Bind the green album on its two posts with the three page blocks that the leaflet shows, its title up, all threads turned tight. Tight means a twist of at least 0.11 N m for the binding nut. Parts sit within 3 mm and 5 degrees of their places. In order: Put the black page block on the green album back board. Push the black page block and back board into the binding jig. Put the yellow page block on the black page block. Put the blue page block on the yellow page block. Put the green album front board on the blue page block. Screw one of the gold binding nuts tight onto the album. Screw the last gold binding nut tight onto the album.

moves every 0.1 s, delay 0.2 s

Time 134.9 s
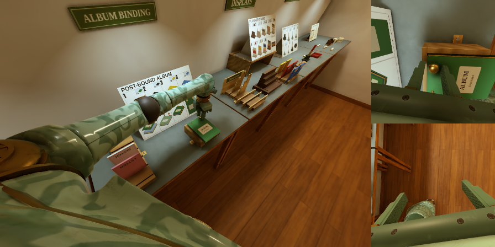C549 R628543243527590535580499441110e608508153 L520627371500600500553500415032e466568323 E526549

L500499500500448500500e499498502
L500499499500448500500
L500499500499448500500
L501500500499448500500
L501500500500448500500
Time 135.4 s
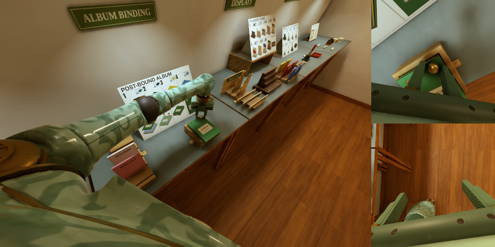C549 R628543243527590535580499441110e608508153 L520627371500600500600500496032e465568323 E526549

L500500500500449500500
L499499500499449500500
L499499500499448500500
L500499500500448501500
L500500500500448501500
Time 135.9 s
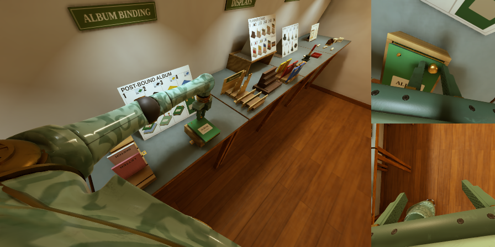C549 R628543243527590535580499441110e608508153 L520627371500600500560500580032e466568323 E526549

L500499500499449500500e500497501
L499500500499449500500
L499499501500448500500
L499499500500448500500
L499499500500448500500
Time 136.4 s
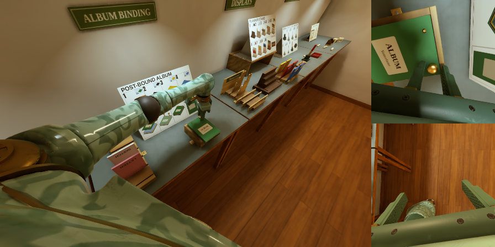C549 R628543243527590535580499441110e608508153 L520627372500600500467500594032e467567323 E526549

L499500500499448500500
L500500499499449500500
L499500499500449500500
L499499500500448500500
L499499500499448500500e499498502
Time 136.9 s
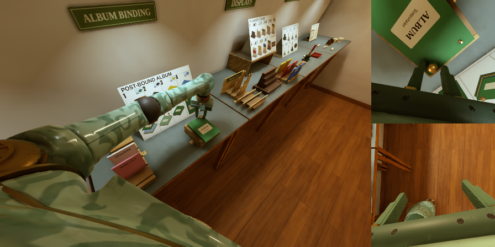C549 R628543243527590535580499441110e608508153 L520627371500600500403500526032e467568323 E526549

L500499499499448500500
L499500499500448500500
L499500499500448500500
L499499499499452500500
L500499500500470500500
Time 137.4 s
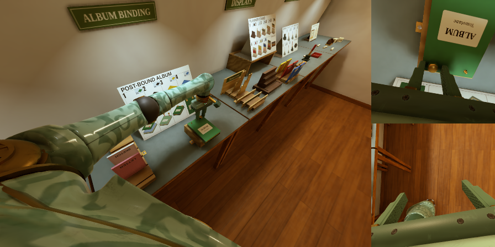C549 R628543243527590535580499441110e608508153 L519627371500600500425500434032e465568323 E526549

hold
L500500499500499500500
hold
L500499500500500500468
hold
hold
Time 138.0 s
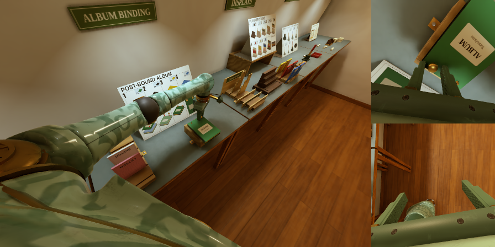C549 R628543243527590535580499441110e608508153 L519627371500600500454500411032e465568323 E526549

hold
L500500500500504500500
L500500500500522500500
L500500500500541500500
L500500500500550500500
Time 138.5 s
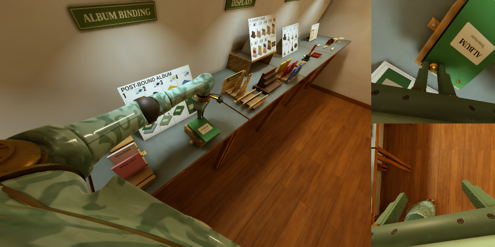C549 R628543243527590535580499441110e608508153 L519627371500600500448500415019e466568323 E526549

L500500500500551500500
L500500500501551500500
L500500500501552499500
L500500500500552500500
L499500500500552500500
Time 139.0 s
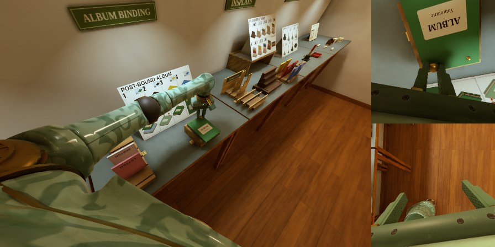C549 R628543243527590535580499441110e608508153 L520627372500600500400500491019e466568323 E526549

L499500499500552500500e498497501
L500500499501552500500
L499500499501552500500
L499500500500552500500
L499500500500552500500
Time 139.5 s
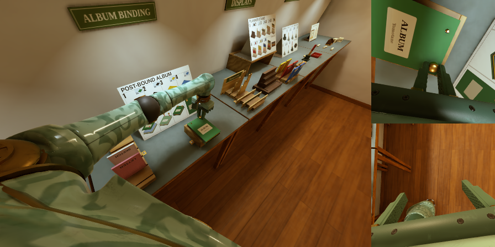C549 R628543243527590535580499441110e608508153 L520627371500600500437500578019e466568323 E526549

L499500500501551500500
L499500500501551500500
L499500500501552500500
L499500500501552500500
L498500501501552500500
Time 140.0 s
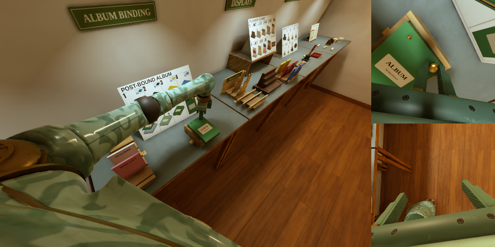C549 R628543243527590535580499441110e608508153 L520627371500600500529500596019e466568323 E526549

L498500501501552500500
L499500501501551500500
L499500501501551500500
L499500501501552500500
L499500501501552499500
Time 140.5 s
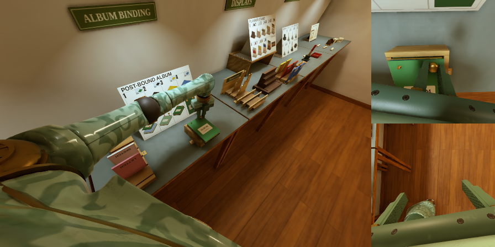C549 R628543243527590535580499441110e608508153 L520627371500600500595500530019e466568323 E526549

L499500501501552499500e497498502
L499500501501552500500
L499500501500552500500
L499500501500551500500
L500500501501548499513
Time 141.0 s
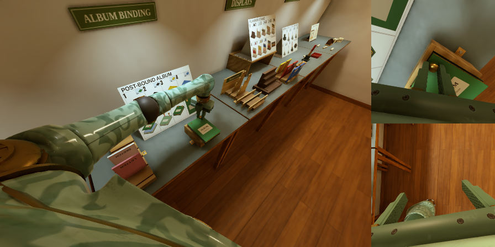C549 R628543243527590535580499441110e608508153 L520627371500600500578500437019e465568323 E526549

L500500501501529499500
L500500500500505500500
L500500499500478500500
L501499499500458500500
L500499500499450500500
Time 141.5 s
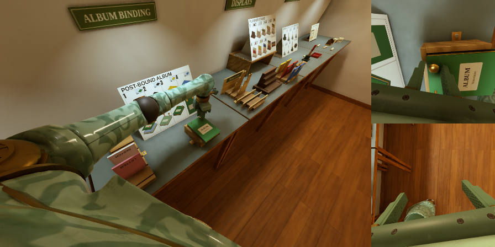C549 R628543243527590535580499441110e608508153 L519627371500600500540500408032e466568323 E526549

L500499500499449500500
L500500499500448500500
L500500499500448501500e499498502
L500499500499448501500
L500499501500448500500
